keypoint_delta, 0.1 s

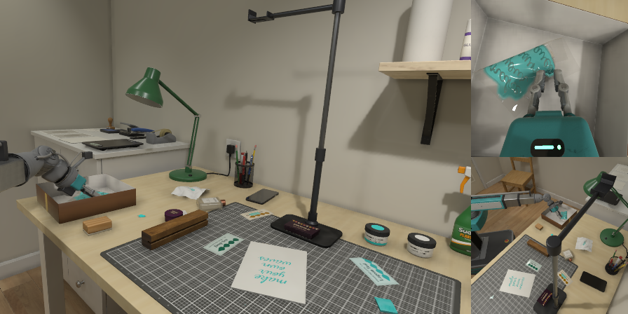R -435 335 870, 48 68 55, 84 -17 -52, 13. Camera 358, 1 20 98, 100 -6 0

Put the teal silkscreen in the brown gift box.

R500501501500502498500503498
